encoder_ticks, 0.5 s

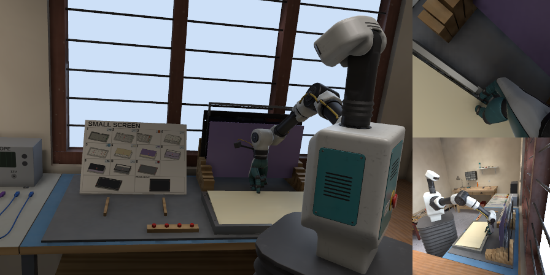R joints -58 131 70 -26 54 -161, 423 -415 876, -54 51 -67, 48 -47 -74, 0, tips 15 41 123, 24 57 127, 6 54 126, -10 43 56, -22 42 51. Torso joints 317. Base. Camera -171 829 1433, 56 -79 -25, -80 -59 8
1384,3543,2845,1749,2664,219,0,15,41,123,24,57,127,6,54,126,-10,43,56,-22,42,51,317,0,0,2048

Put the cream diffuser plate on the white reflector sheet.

1398,3531,2878,1703,2604,252,0,16,50,121,22,47,124,6,47,123,-10,43,55,-21,41,52,317,0,0,2048
